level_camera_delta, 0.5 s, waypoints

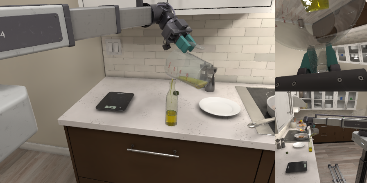R 179 154 720, 47 60 -65, 81 0 59, 22. Base. Camera 529, -2 41 91, 100 4 0

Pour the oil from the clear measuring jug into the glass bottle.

R499498502499500499478 B500500500
